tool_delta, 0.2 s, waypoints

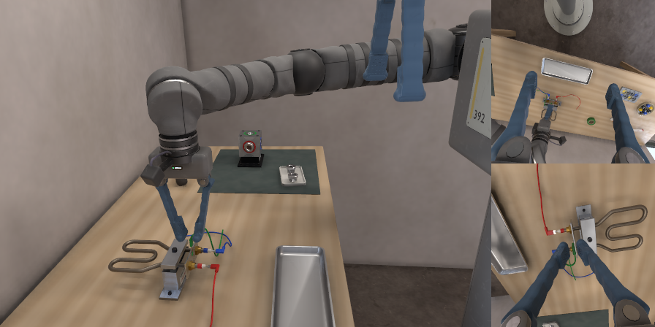R -120 374 594, 0 100 1, -99 0 13, 14. L 188 96 505, 0 100 0, -3 0 -100, 124. Camera 1322, -2 38 93, 100 5 0

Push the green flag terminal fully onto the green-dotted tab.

R500500500501501500486 L500500500
